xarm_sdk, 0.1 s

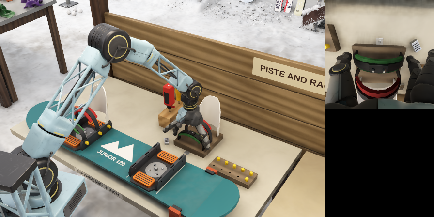R 679 -355 63, -1 0 -100, 29 96 0, 152, tips 0 -92 176, 30 125 157, 0 89 179, -30 125 157. Base. Camera -652 -810 1239, 75 33 -58, 36 -93 -6
arm.set_servo_cartesian([679.4, -355.1, 62.9, 179.9, -0.4, 163.4])
arm.set_gripper_position(850)
arm.move_thumb(0.0, -91.6, 176.0)
arm.move_index(30.3, 124.8, 156.7)
arm.move_middle(0.0, 89.2, 178.5)
arm.move_ring(-30.3, 124.8, 156.6)
base.move(0.0, 0.0, 0.0)

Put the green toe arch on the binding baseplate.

arm.set_servo_cartesian([679.5, -355.2, 58.4, 179.9, -0.3, 163.4])
arm.move_thumb(0.0, -92.3, 175.9)
arm.move_index(30.3, 125.5, 156.8)
arm.move_middle(0.0, 89.3, 178.5)
arm.move_ring(-30.3, 124.3, 156.5)
base.move(-0.1, 0.0, 0.0)
